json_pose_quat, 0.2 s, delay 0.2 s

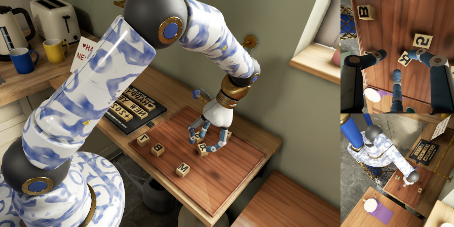R 470 -92 63, -30 17 -94, 82 -46 -34, 48, tips 0 -32 147, 28 16 147, -28 16 147. Base. Camera 20 -359 605, 57 51 -65, 69 -72 4
{"arm": {"position": [0.470, -0.092, 0.063], "rotation": [0.151, -0.849, -0.499, 0.086], "gripper": 0.048, "thumb": [0.000, -0.032, 0.147], "index": [0.028, 0.016, 0.147], "middle": [-0.028, 0.016, 0.147]}, "base": [0.000, 0.000, 0.000]}

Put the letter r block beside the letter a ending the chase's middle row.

{"arm": {"position": [0.468, -0.092, 0.045], "index": [0.027, 0.016, 0.147]}}
